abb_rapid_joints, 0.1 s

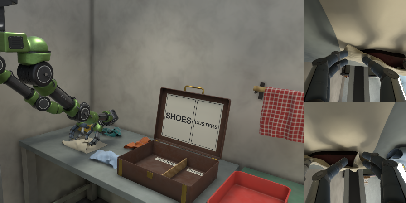R joints -8 42 37 48 -106 116, 543 -63 824, -64 1 -77, 0 -100 -1, 34, tips 0 -26 146, 12 25 147, -12 25 147. L joints -6 40 40 46 -108 114, 541 90 820, -64 0 -77, 0 -100 0, 34, tips 0 26 145, 12 -25 146, -12 -25 147. Torso joints 608. Base. Camera -603 -1374 1532, 80 56 -23, 58 -81 5
T_ROB_R: MoveAbsJ [-8.1,42.1,37.3,47.8,-106.1,115.5], vmax, fine, tool0;
T_ROB_R: g_MoveTo 33.9;
T_ROB_R: Set_thumb [0.0,-26.0,145.6];
T_ROB_R: Set_index [11.5,25.1,146.9];
T_ROB_R: Set_middle [-11.5,24.9,146.6];
T_ROB_L: MoveAbsJ [-5.8,40.4,39.9,46.4,-108.4,114.4], vmax, fine, tool0;
T_ROB_L: g_MoveTo 33.7;
T_ROB_L: Set_thumb [0.0,26.0,145.3];
T_ROB_L: Set_index [11.5,-25.0,146.3];
T_ROB_L: Set_middle [-11.5,-24.6,146.6];
Set_torso [608.3];
Set_base [0.0,0.0,0.0];

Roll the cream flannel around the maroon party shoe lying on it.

T_ROB_R: MoveAbsJ [-8.1,41.7,38.6,47.6,-106.2,115.8], vmax, fine, tool0;
T_ROB_R: g_MoveTo 34.1;
T_ROB_R: Set_thumb [0.0,-26.7,146.0];
T_ROB_R: Set_index [11.5,25.6,147.0];
T_ROB_R: Set_middle [-11.5,25.7,146.6];
T_ROB_L: MoveAbsJ [-5.7,40.0,41.3,46.4,-108.4,114.6], vmax, fine, tool0;
T_ROB_L: g_MoveTo 34.0;
T_ROB_L: Set_thumb [0.0,25.9,145.2];
T_ROB_L: Set_index [11.5,-25.5,146.6];
T_ROB_L: Set_middle [-11.5,-24.8,146.5];
